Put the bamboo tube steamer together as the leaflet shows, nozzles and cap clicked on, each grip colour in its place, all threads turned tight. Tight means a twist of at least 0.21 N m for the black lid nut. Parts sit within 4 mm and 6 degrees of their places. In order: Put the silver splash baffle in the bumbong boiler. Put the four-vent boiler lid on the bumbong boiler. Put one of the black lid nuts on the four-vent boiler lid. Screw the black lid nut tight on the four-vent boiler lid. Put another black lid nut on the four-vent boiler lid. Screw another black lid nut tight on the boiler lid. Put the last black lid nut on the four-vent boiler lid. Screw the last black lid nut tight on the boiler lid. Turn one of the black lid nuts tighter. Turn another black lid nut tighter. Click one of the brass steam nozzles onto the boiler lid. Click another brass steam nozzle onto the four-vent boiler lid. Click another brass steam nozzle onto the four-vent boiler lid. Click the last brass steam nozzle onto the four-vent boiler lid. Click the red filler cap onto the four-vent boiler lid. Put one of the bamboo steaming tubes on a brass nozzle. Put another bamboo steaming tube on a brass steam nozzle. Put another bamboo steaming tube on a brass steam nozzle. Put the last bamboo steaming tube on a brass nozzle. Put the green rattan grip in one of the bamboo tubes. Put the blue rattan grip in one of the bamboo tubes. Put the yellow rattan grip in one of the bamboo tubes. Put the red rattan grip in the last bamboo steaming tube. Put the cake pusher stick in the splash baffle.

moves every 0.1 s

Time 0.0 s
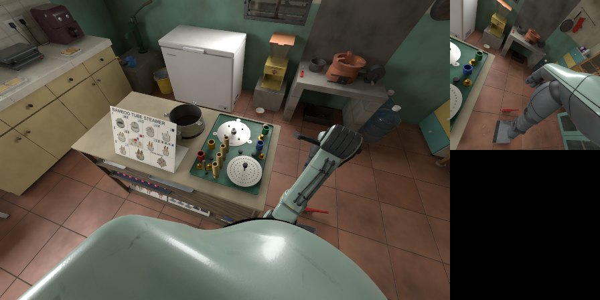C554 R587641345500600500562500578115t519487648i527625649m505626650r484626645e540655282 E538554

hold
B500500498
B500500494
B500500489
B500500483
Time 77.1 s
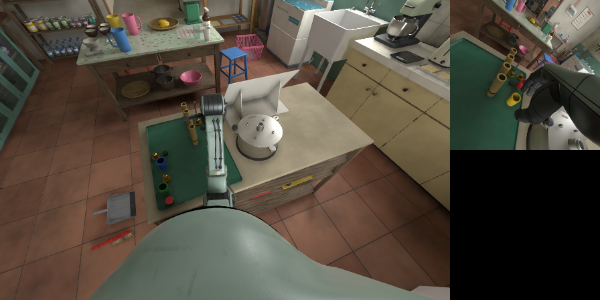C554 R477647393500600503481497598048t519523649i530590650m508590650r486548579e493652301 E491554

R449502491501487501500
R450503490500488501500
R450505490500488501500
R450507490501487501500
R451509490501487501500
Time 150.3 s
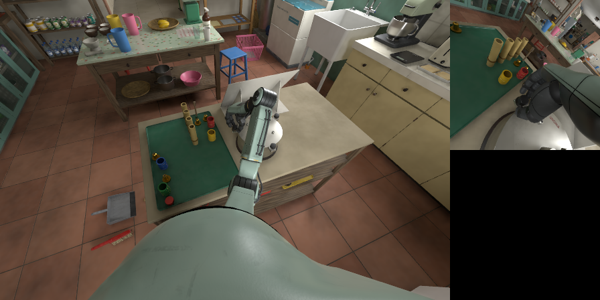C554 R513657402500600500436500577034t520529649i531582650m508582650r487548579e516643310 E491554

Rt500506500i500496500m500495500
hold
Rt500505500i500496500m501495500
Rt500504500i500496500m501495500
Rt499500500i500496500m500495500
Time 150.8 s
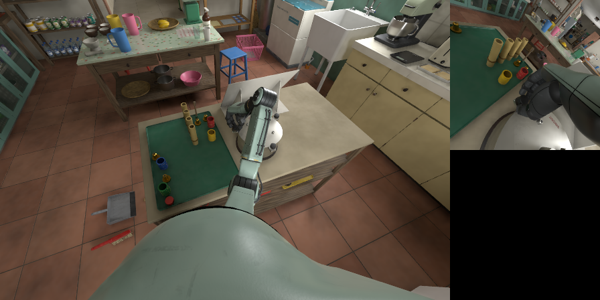C554 R513657402500600500436500577022t520536649i531577650m508576650r487548579e516643310 E491554

Ri500496500m500500499
R500500499t500507498i499498499m499496498
Rt502521494i499494498m499491496r500500497
R500500499500501500500t503530489i498489496m499485494r500500496
R500499500500508500500t502523492i499490497m500488495
R499499500500515500500t502522493i498490497r500500497
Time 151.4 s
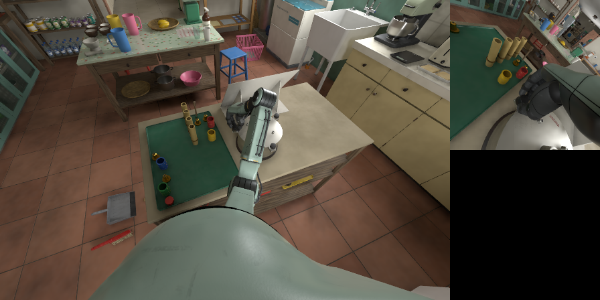C554 R513657402500600500440500580018t519538648i531575649m508575650r487548576e515644309 E491554

R499499500500518500500r500500497
R500499500500519500500t504524492i498490497m499487495r500500497
R500499500500519500500t505527490i498489496m499485494r500501497
R500499500500519500500t504522492i498491497m499488495r500501497
R500499500500519499500t504522493r500501497
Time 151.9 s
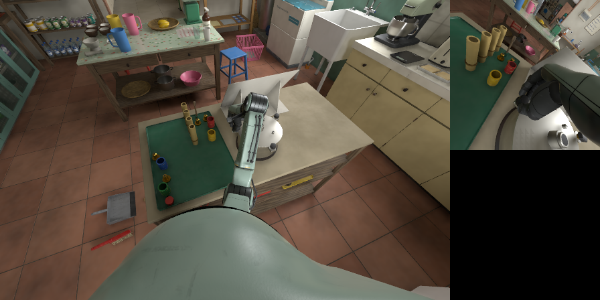C554 R513657402499600500471500596018t518538648i531574649m508575650r487549571e511648305 E491554

R500499500500517499500r500501497
R500499500500511500500
Rt505524492i499490497m500487495r500501498
Rt506527490i498489496m500485494r500502499
Rt506530488i498487495m499484493
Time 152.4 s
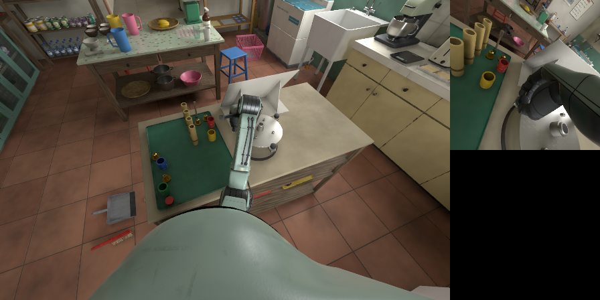C554 R513657402500600500488500599018t518538648i531574649m509575650r487552567e509649303 E491554

Rt506532488i497486495m499483493
hold
R500499500500501500500
R500499500500508500500
R500499500500515500500
R500499500500518500500
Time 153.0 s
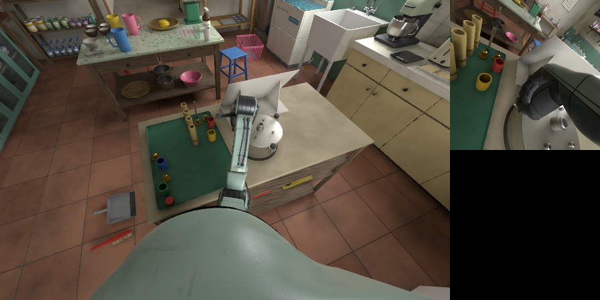C554 R513657402499600500502500600017t518538648i530574649m509575650r487552567e507650303 E491554

R500499500500518499500
R500499500500518499500
R500499500500518500500t508531487
R501499500500518500500
R501499500500518500500
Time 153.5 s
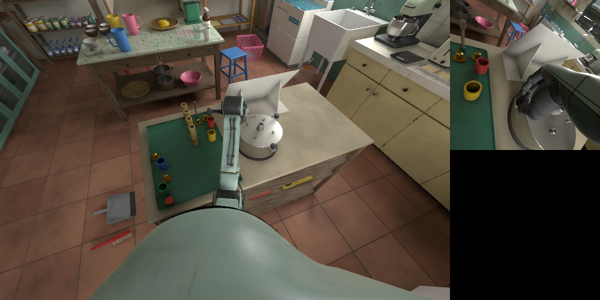C554 R513657402500600500536500593017t517538648i530574649m509576650r487552567e502651302 E491554

R500499500500518500500
R500499500500518500500
R501499500500519500500
R500499499499518499500t510532488m498482492
R501499499499513499500
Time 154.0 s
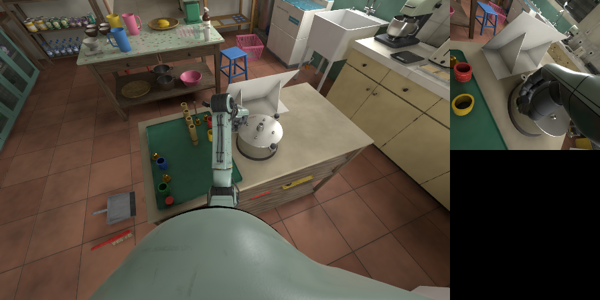C554 R512657402500600500564500577017t516538648i531573649m508576650r487552567e498649304 E491554

R501499499500509500500
R501499499500507500500
R501499499500507500500t512532488
R501499499499507500500
R501499499499506500500
